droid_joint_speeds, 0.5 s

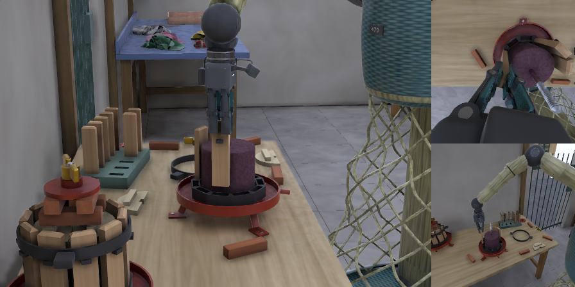R joints 123 -13 32 79 -27 -48 87, 784 178 979, 0 0 -100, -65 -76 0, 13. Torso joints 713. Base. Camera 1421 1436 1363, -42 -86 -29, -90 44 0

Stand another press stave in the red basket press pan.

[-0.06, -0.02, -0.05, 0.00, 0.00, 0.08, 0.01, 1.00, 0.000, 0.000, 0.000, 0.000]
